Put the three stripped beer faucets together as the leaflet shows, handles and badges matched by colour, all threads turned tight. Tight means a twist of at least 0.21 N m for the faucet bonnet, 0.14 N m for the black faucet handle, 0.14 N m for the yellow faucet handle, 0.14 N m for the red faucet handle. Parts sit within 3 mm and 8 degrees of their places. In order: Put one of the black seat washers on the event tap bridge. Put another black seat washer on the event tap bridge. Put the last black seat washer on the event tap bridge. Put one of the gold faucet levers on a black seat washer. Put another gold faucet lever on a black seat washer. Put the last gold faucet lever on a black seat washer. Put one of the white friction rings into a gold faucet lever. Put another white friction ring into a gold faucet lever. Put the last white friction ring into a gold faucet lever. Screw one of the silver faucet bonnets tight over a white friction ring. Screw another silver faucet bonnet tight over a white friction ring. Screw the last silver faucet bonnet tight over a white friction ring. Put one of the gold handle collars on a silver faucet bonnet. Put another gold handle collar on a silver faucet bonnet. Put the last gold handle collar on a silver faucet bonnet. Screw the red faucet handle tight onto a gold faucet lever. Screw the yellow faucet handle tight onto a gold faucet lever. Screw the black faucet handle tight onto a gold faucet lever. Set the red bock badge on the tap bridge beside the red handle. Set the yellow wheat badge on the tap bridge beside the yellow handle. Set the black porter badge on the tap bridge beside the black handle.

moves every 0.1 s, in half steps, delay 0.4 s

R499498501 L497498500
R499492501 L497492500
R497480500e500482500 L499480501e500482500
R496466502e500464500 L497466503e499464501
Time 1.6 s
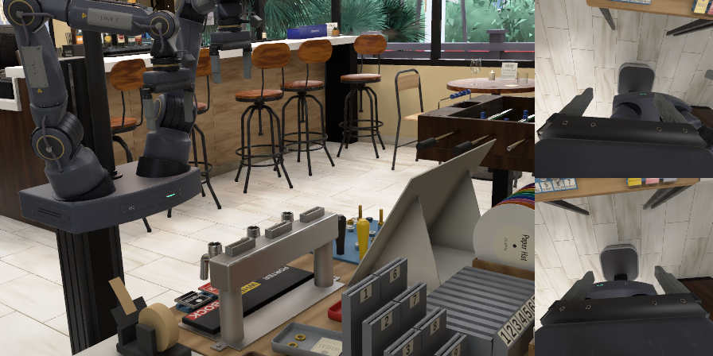C514 R442561634500600500436500423110e365489637 L477542692500600500436500423110e445491763

R497460503e500456500 L496460502e499456501
R499468501e500464500 L497468500e500464500
R500482500e500480500 L499480501e500480500
R497494500 L499494501
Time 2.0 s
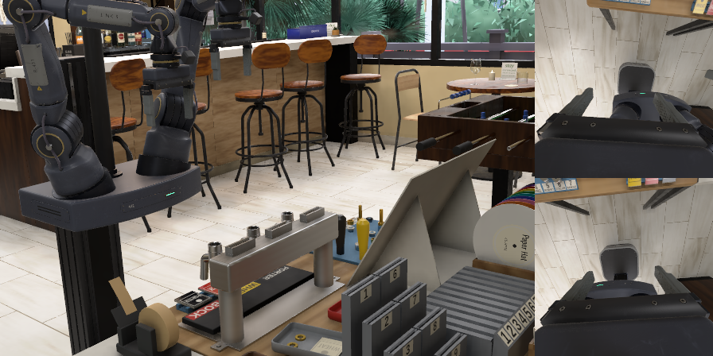C514 R442558634500600500436500423110e365488637 L478539692500600500436500423110e445490763

hold
hold
hold
B501499500
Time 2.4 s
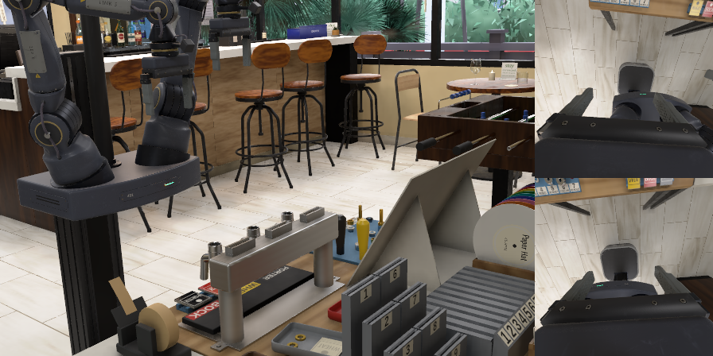C514 R442553634500600500436500423110e365480637 L477534692500600500436500423110e445482763

B507496500
B516490500
B526483500
B536477500
B544472501
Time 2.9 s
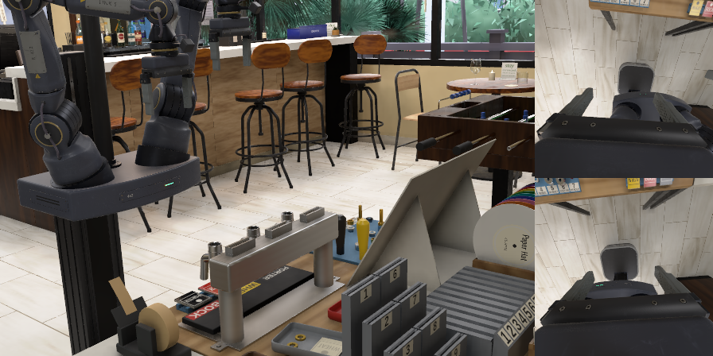C514 R442553634500600500436500423110e366480635 L477534692500600500436500423110e445482762

B548469501
B553466500
B554465500
B553466501
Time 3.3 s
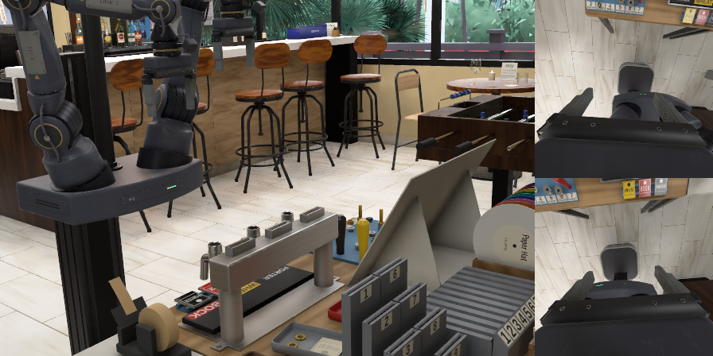C514 R446552623500600500436500423110e369480624 L481534681500600500436500423110e449482751

B551468501
B546471500
B540474500
B532479500
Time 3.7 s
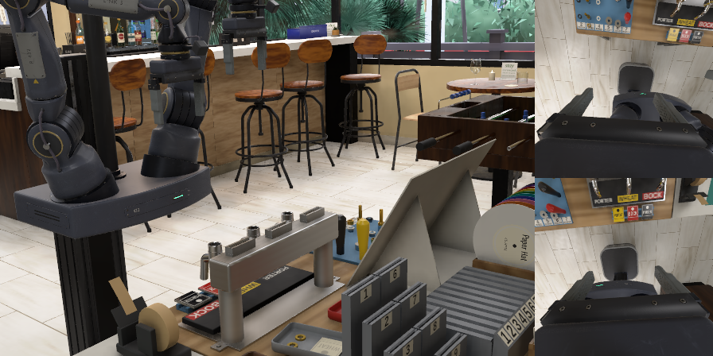C514 R455553597500600500436500423110e377480599 L490534655500600500437500423110e457482725

B523485500
B513492500
hold
hold
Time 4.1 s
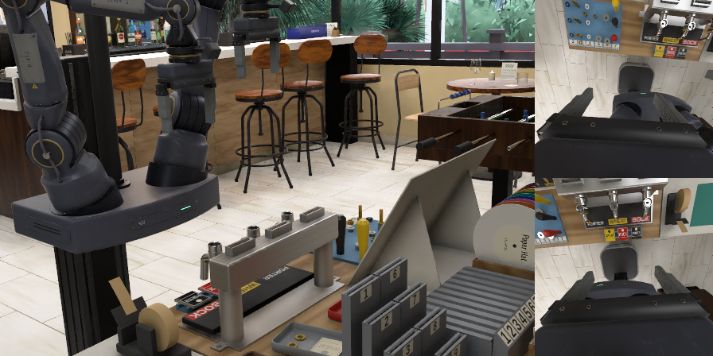C514 R462553573500600500436500423110e385480576 L497534632500600500437500423110e464482703

hold
hold
hold
hold
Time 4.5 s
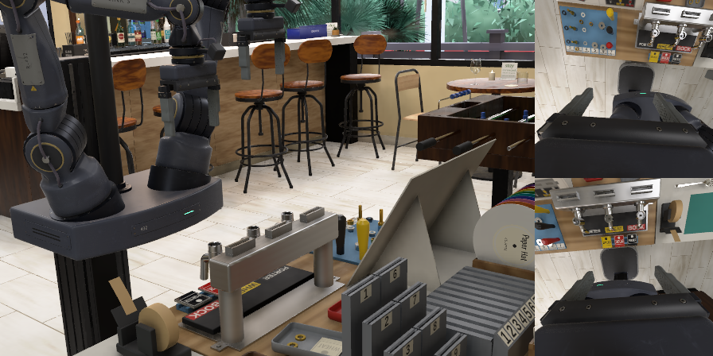C514 R465553566500600500437500423110e387480568 L499534624500600500437500423110e467482695

hold
R489502488500500500460 L506494508
R478506467500500500460 L519496517500500500460
R464510438500500500460 L540520530500500500460
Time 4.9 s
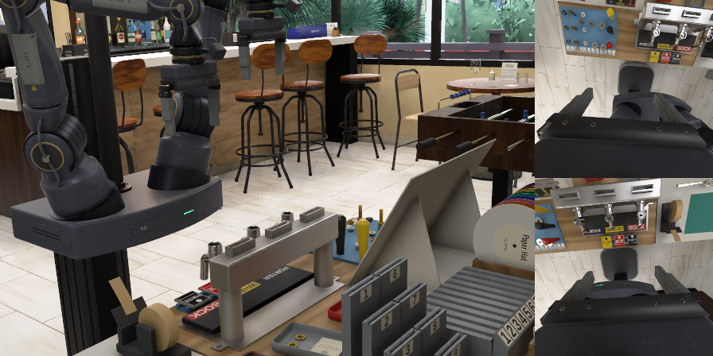C514 R465553566500600500437500423110e388480569 L500534624500600500437500423110e467482695

R449514415 L562548544500500500460
R441518400500500500460 L576568553
R438518395499500499460 L582580559500500497460
R437518391499500499460 L585588561500500497460
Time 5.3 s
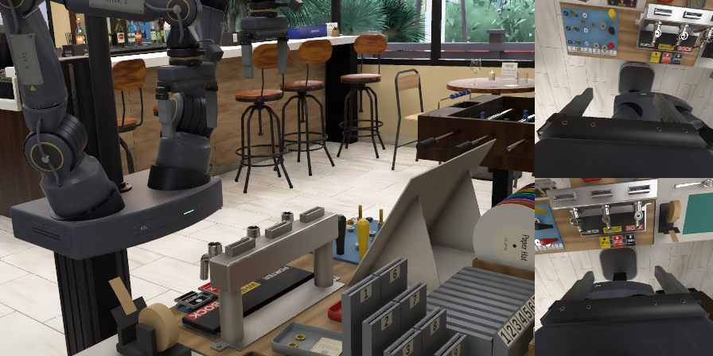C514 R463553563500600500437500423110e386480568 L502533626500600500437500423110e466482695

R437520391499500501468 L583592560500500500460
R437520391 L582594559500500500460
R440518393 L579594556500500497500
R438518392 L579598556
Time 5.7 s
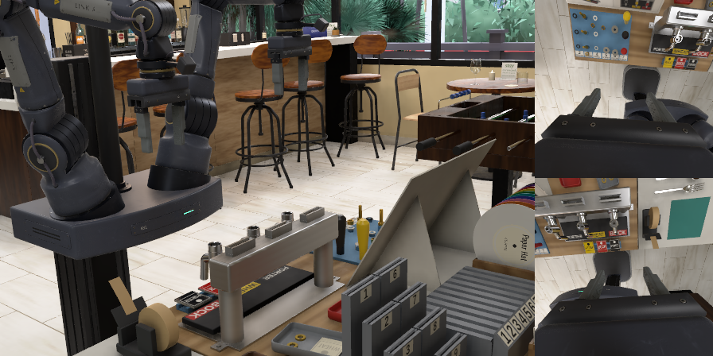C514 R451557542500600500437501423062e379481567 L518547637499600500437500423076e466482695

R441518397 L574598552
R446516407 L574604552
R456512426 L573606551
R467508450 L568610550
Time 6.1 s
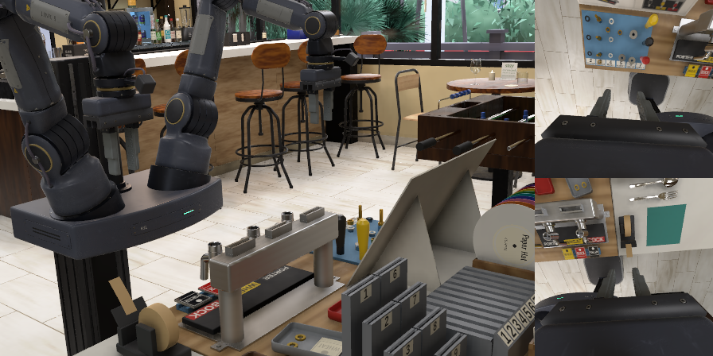C514 R438562517500600500437500423030e379482564 L536568650499600500437499423038e473482688

R483504471 L564612546
R492502488 L558618540
L549620532
L534612522
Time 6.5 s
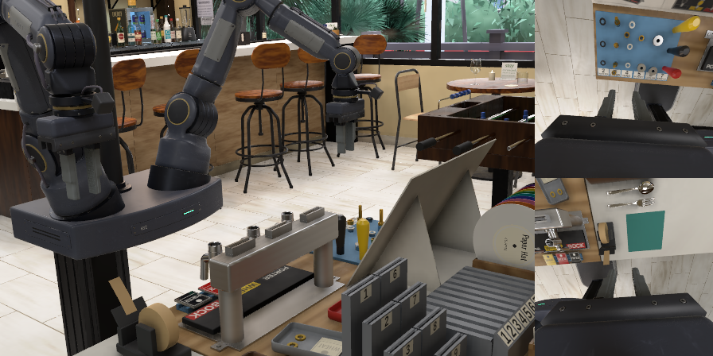C514 R427566497500600500437500423030e384484558 L552591661499600500437500423030e490488679

R496498502 L519596512
L507568504
L501542499
L499518499
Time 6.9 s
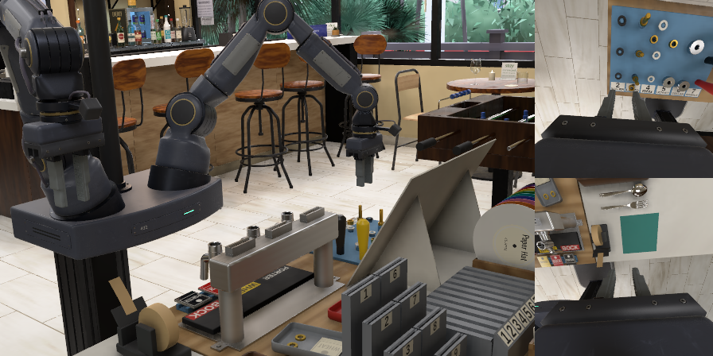C514 R425566493500600500437500423030e385485556 L564616670499600500437499423030e510502676

hold
hold
hold
hold
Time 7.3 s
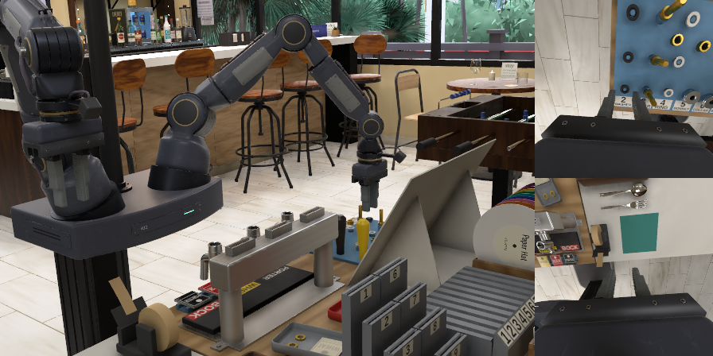C514 R425566493500600500437500423030e385485557 L567632672500600500437500423030e518512675

hold
L497496500
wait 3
L497508500
L496518499500498500500
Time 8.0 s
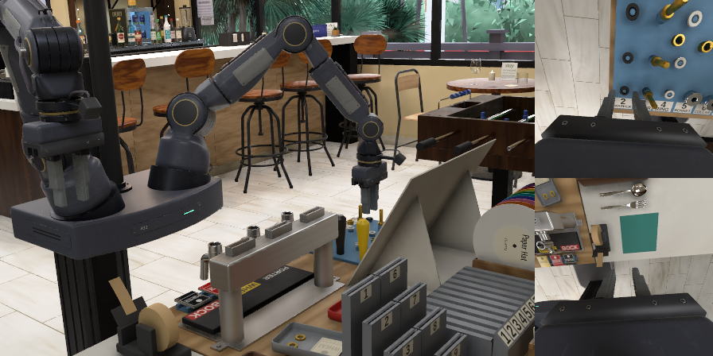C514 R425566493500600500437500423030e385485557 L567633672500600500437500423030e519512675

L497522500
L499518501
L499512501
L499508501
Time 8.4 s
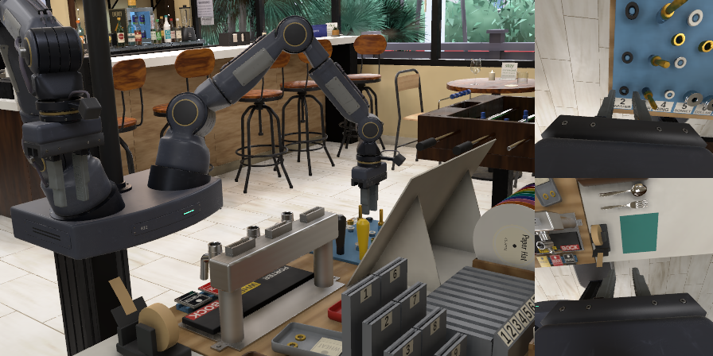C514 R424566493500600500437500423030e385485557 L567634672500600500437500423030e519513675

hold
hold
L497498500500500500470
hold
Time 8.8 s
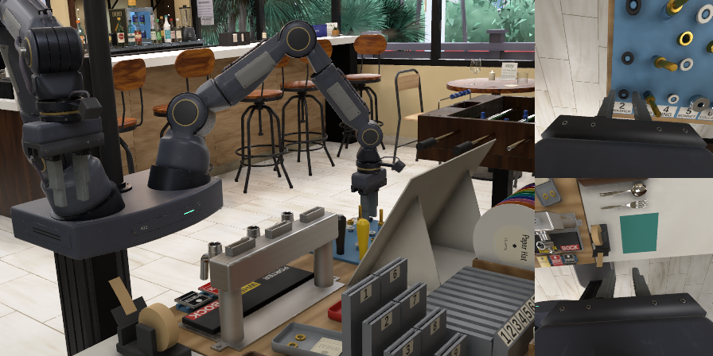C514 R425566493500600500437500423030e385485557 L567638672500600500437500422030e521515675

hold
hold
hold
hold
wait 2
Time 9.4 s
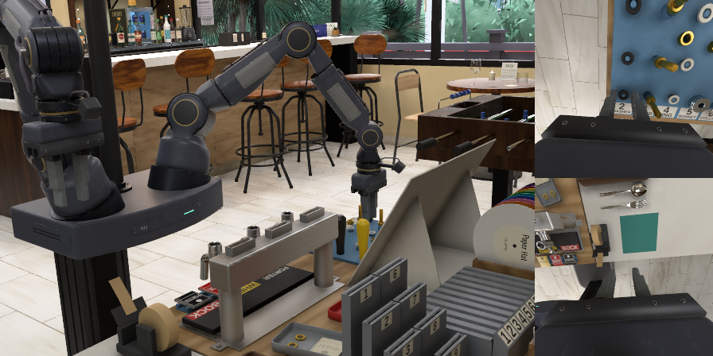C514 R425566493500600500437500423030e385485557 L567638672500600500437500422019e521516675

L500478500
L499456499
L489432488
L478420473
L458422442
L438434413
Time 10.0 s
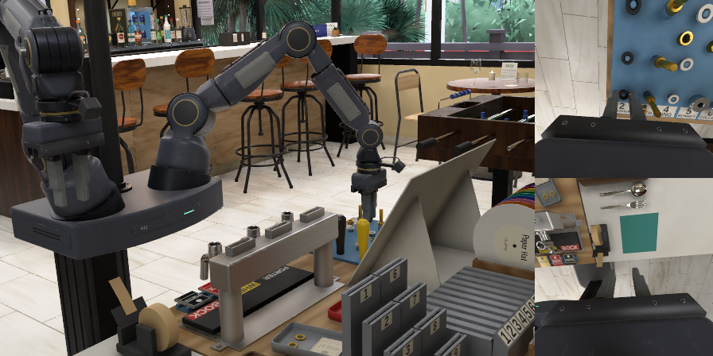C514 R425566493499600500437500423030e385485557 L567635672500600500437500422018e519513675

L427446398
L425456394
L424460393
L422464391
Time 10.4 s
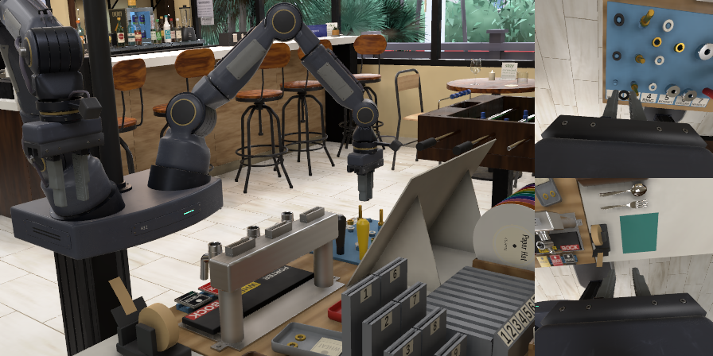C514 R424566493499600500437499423030e385485557 L560619662500600500437500422018e508500671

L424468393
L422470391
L421472390
L421474390
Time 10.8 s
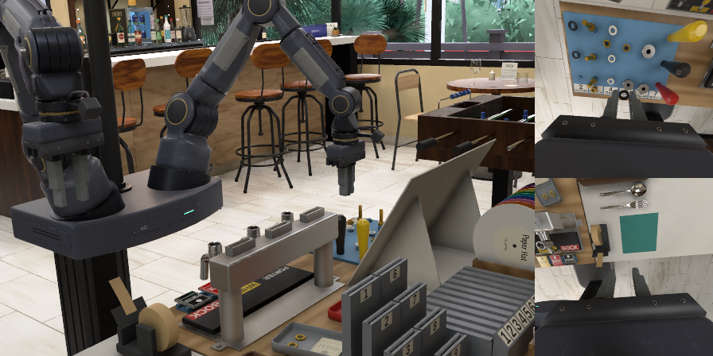C514 R424566493499600500437500423030e385485557 L546611641500600500437500422018e500493665

L424476390
L422476391
L422478391
L421480390
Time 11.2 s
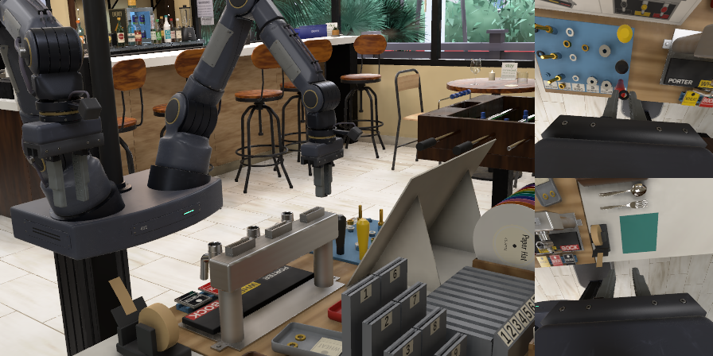C514 R424566493500600500437500423030e385485557 L528603614500600501437501422018e490489653

L422482389
L421482387
L422484391
L421484390
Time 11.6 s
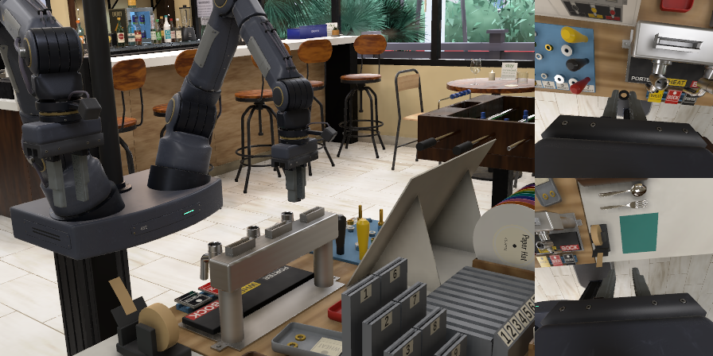C514 R424566493500600500437500423030e385485557 L513599592500600500437501422018e484489644

L422488389
L424492393
L433498406
L444502421
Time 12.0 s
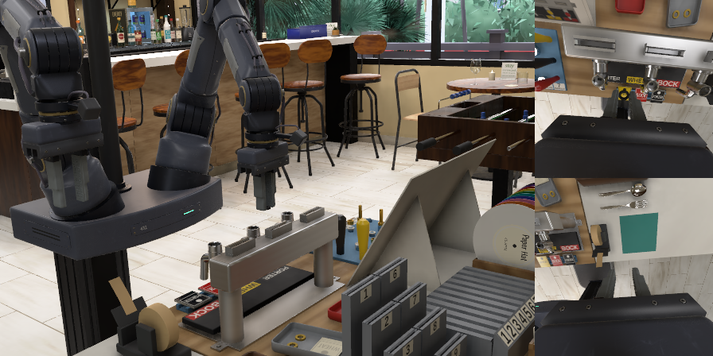C514 R424566493500600500437500423030e385485557 L496595567500600501437501422018e477493629

L463508448
L480510471
L491506489
L497502500
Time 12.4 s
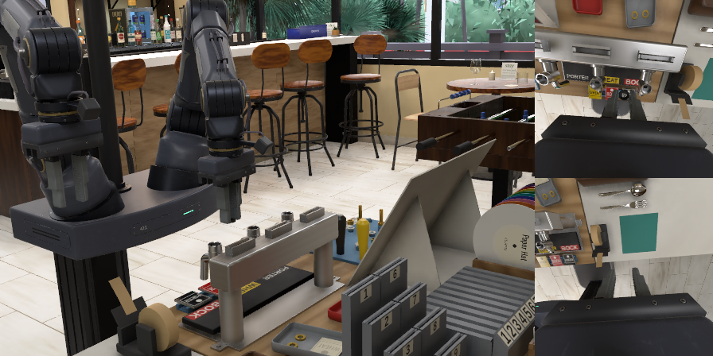C514 R424566492500600500437500423030e385485557 L480594543500600501437501422018e468502613

hold
hold
hold
hold
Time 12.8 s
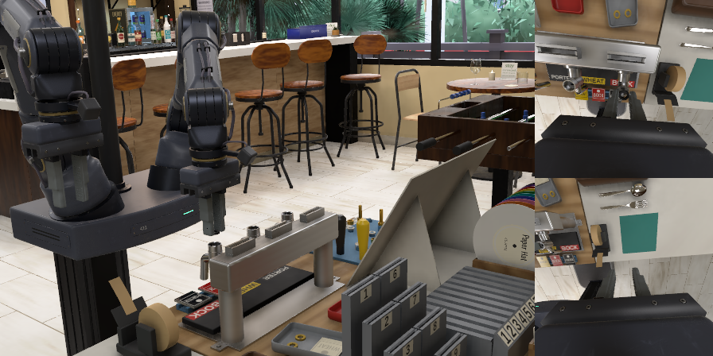C514 R424566493500600500437500423030e385485557 L475596535500600500437500422018e466507607

L502498504
hold
L502498504
hold
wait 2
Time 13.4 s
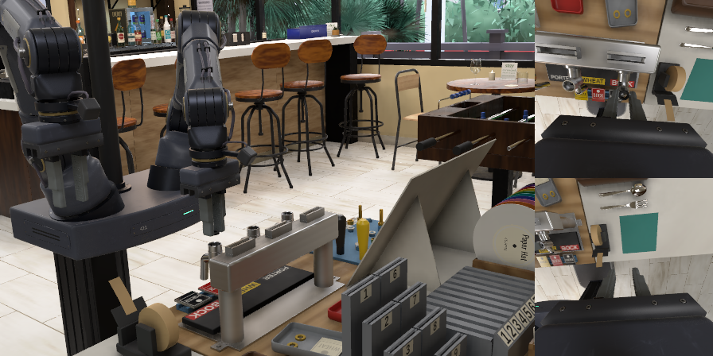C514 R424566493500600500437500423030e385485557 L475596535500600500437500422018e466507607

L498498506
L498500509
L499508507
L499516504
L499522504
L500522503
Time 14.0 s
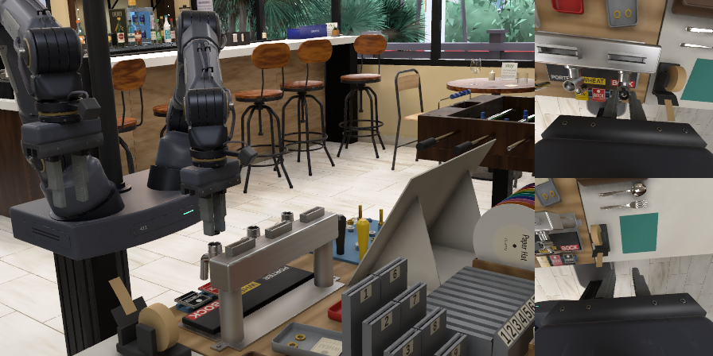C514 R424566493500600500437500423030e385485557 L475596536500600500437500422018e466506608

L500516503
L499508504
hold
L500500503
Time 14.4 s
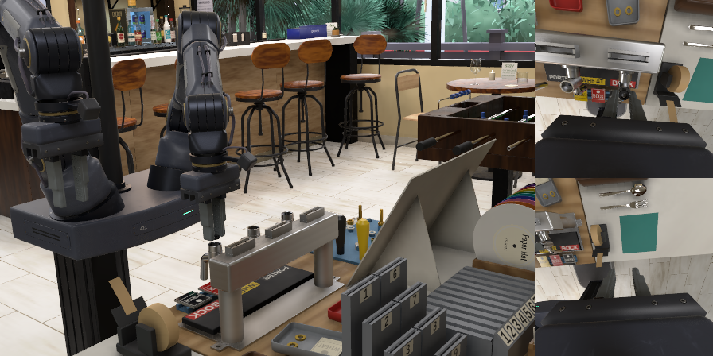C514 R424566493500600500437500423030e385485557 L475599536500600500437500422018e466507607

hold
hold
L500500503500500500512
hold
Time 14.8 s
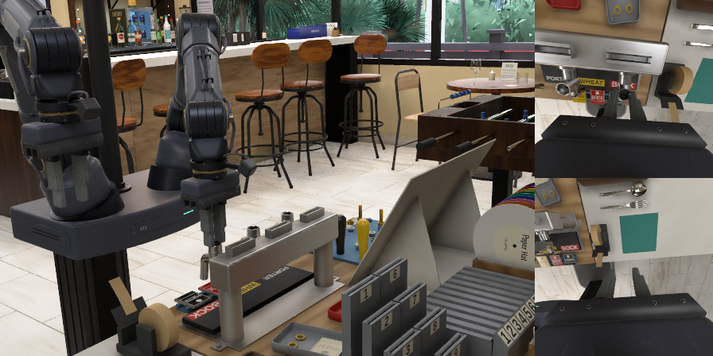C514 R424566493500600500437500423030e385485557 L475602536500600500437500422018e466508606

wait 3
L499500501
hold
hold
L503482508
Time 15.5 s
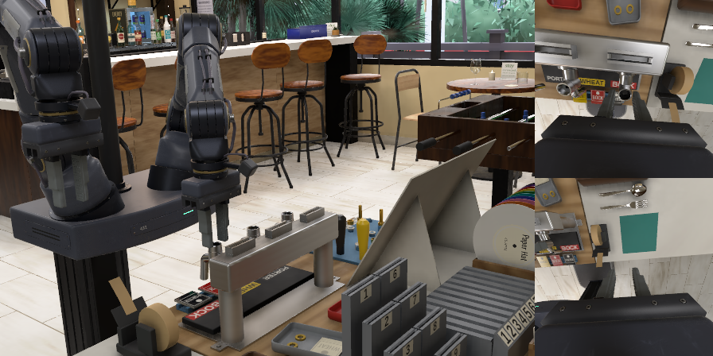C514 R424566493500600500437500423030e385485557 L475602536500600500437500422030e466508606

L512466516
L532462542
L558464570
L574474589
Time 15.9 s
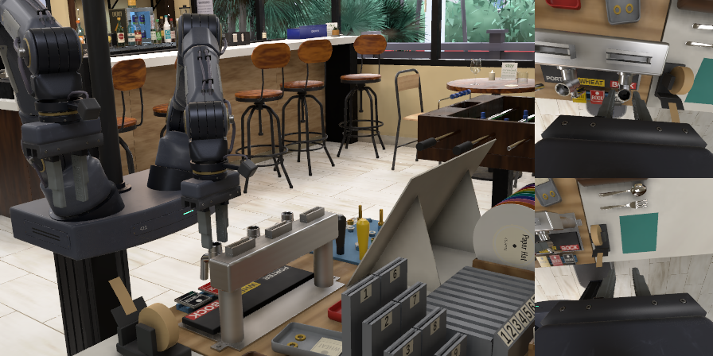C514 R424566493500600500437500423030e385485557 L475602536500600500437500422030e466509606

L581486598
L584494604
L586498602
L584502601e532478560
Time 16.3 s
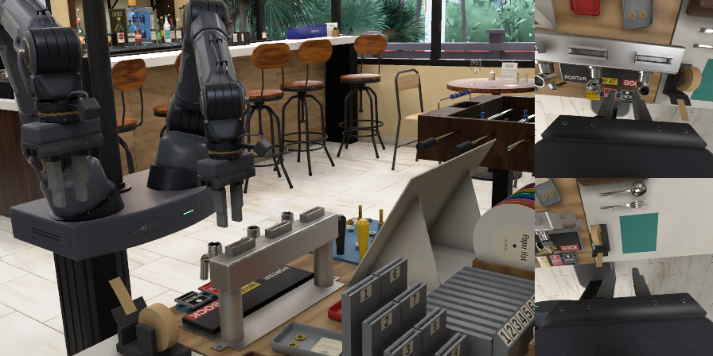C514 R424566493500600500437500423030e385485557 L484594547500600500437500422030e469501614

L583506600
L583508600
L584512604
L581514601
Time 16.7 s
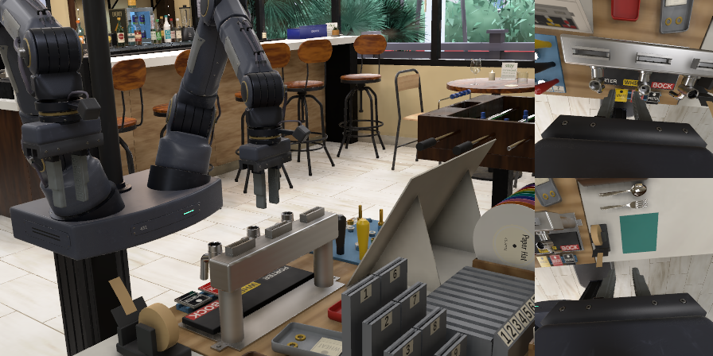C514 R424566493500600500437500423030e385485557 L504593572500600500437500422030e480492633

L584514601
L584516601
L581518598
L583520600
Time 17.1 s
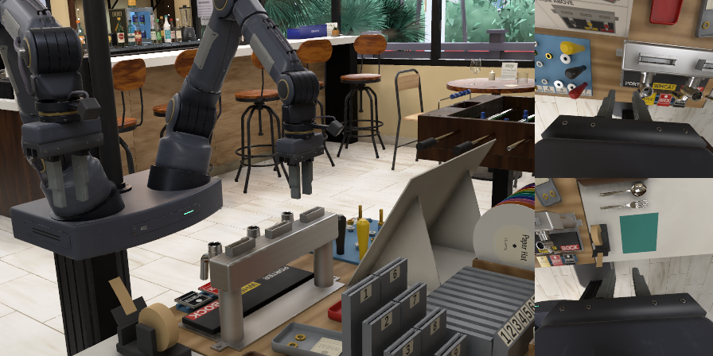C514 R424566493500600500437500423030e385485557 L522596593500600500437500422030e487490645

L583522600
L584526601
L581526598
L581530598
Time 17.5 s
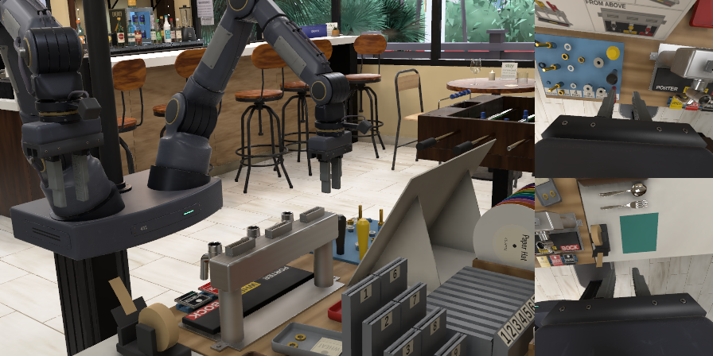C514 R424566493500600500437500423030e385485557 L538600612500600500437500422030e493491653

L580534597500502497500
L578538593
L578542593
L568552584
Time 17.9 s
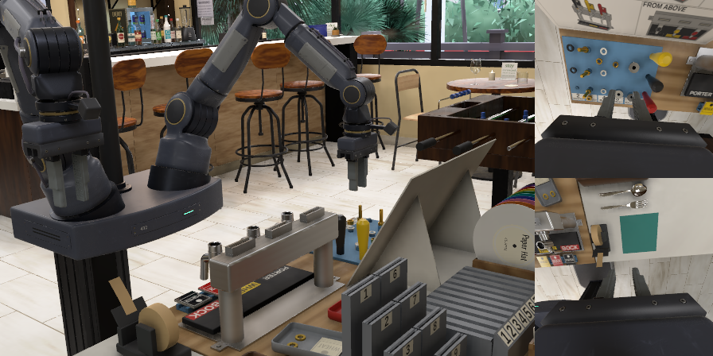C514 R424566493500600500437500423030e385485557 L556606634499600500437500422030e502495660

L554562569
L532570539
L512572516
L500556503
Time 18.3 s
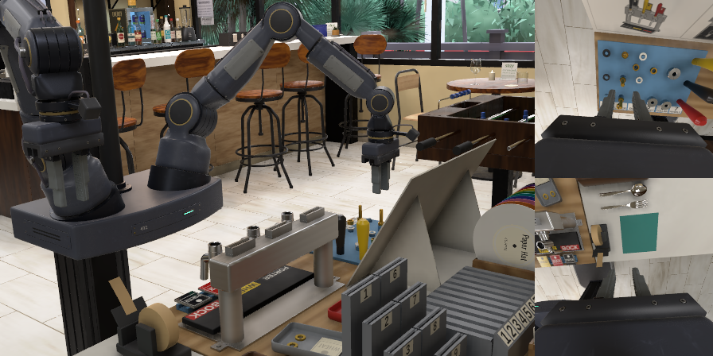C514 R424566493500600500437500423030e385485557 L573615655500600500436500423030e512505667

L499536499
L499516499
hold
hold
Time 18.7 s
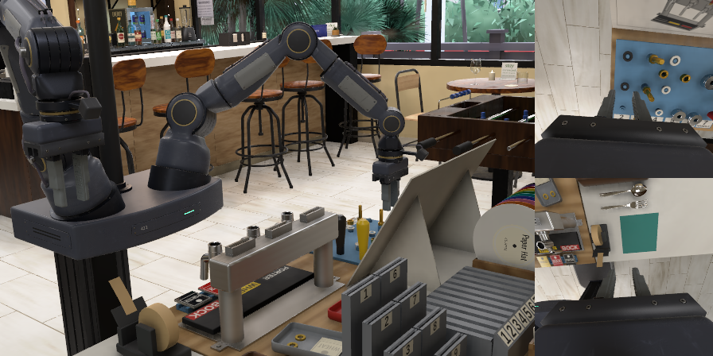C514 R425566493500600500437500423030e385485557 L579630662500600500436500423030e522517670

hold
hold
L496498499
hold
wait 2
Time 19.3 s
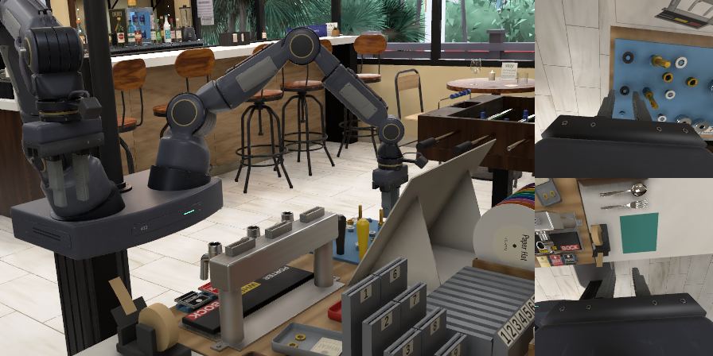C514 R425566493500600500437500423030e385485557 L579633662501600500437500423030e523520669

L497506500
L497516500
L497520500
L500516500
L500510500
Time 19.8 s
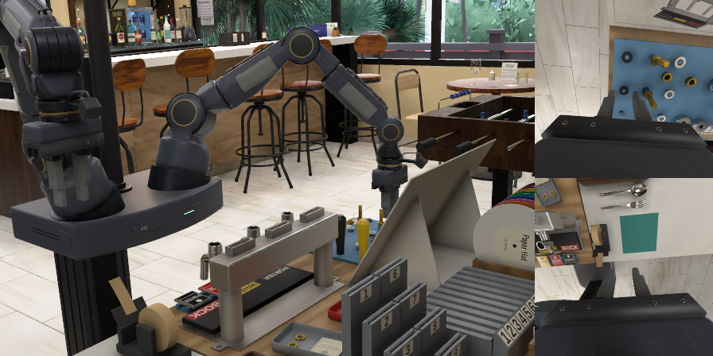C514 R425566493500600500437500423030e385485557 L579633662501600500437500423030e523519669

L499506501
hold
L497500500
L499498499499500501470
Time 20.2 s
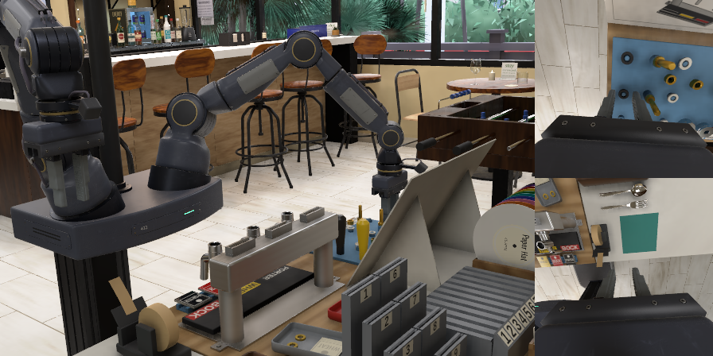C514 R425566493500600500437500423030e385485557 L579638662500600500437500423030e525522669

hold
hold
hold
hold
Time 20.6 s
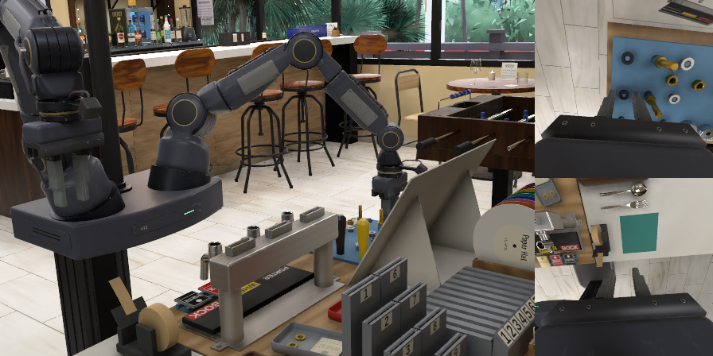C514 R425566493500600500437500423030e385485557 L579638662500600500437500423030e525523669

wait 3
L497480500
L496454499
L482422484
L467402465
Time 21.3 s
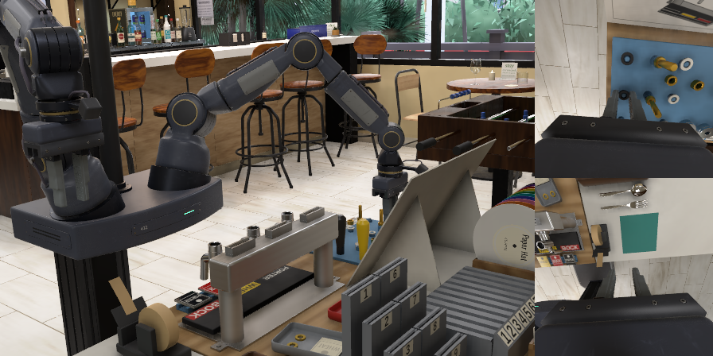C514 R425566493500600500437500423030e385485557 L579638662500600499437499423018e525523669

L447402440
L430418422501500501500
L422432410
L416442405
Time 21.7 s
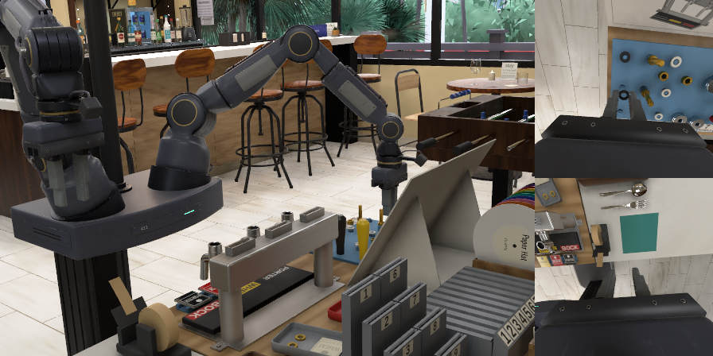C514 R425566493499600500437499423030e385485557 L578629660500600499437499423018e521516669

L413452402
L413458402
L413464402
L410468396e455476460
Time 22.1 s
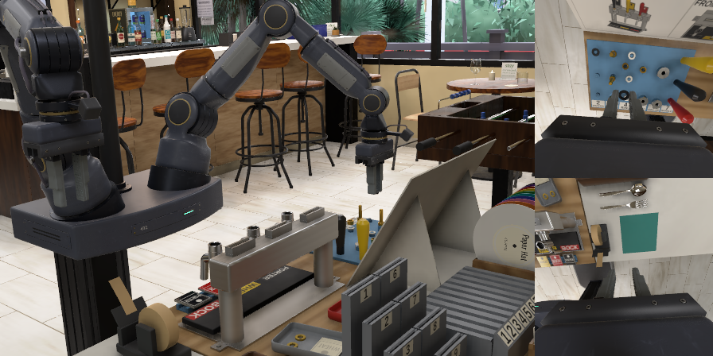C514 R424566493499600500437500423030e385485557 L562609641500600500437500423018e505498663

L410474399
L410476399
L408478395
L408480395
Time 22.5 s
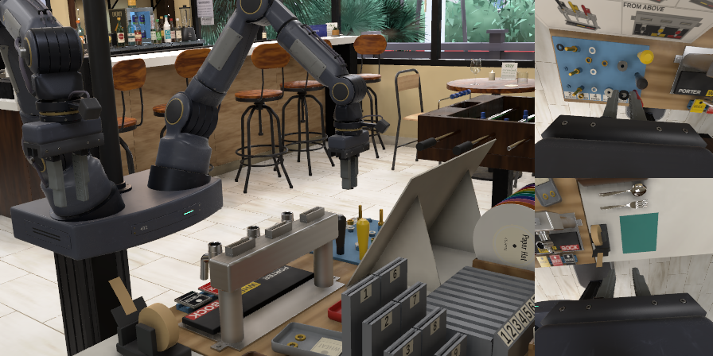C514 R424566493500600500437500423030e385485557 L543600619500600500437500423018e494491655

L411484398
L411486398
L410490396
L412496401
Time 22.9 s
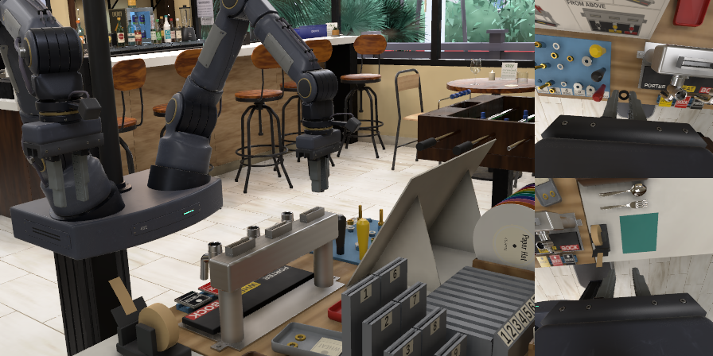C514 R424566493500600500437500423030e385485557 L526596598500600500437500423018e488489648

L422502413
L434506426
L456510450
L476512476
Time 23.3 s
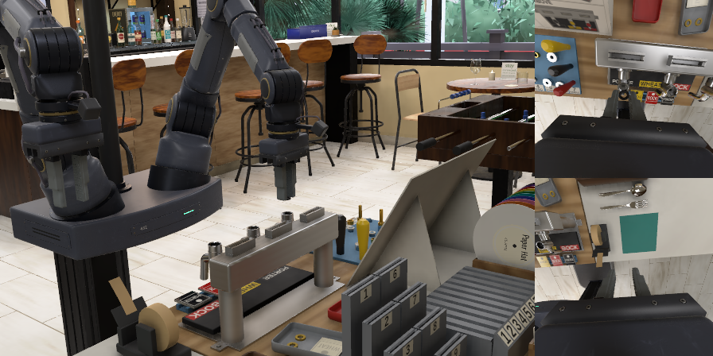C514 R424566493500600500437500423030e385485557 L507593575500600500437500423018e481491635

L490508491
hold
hold
hold
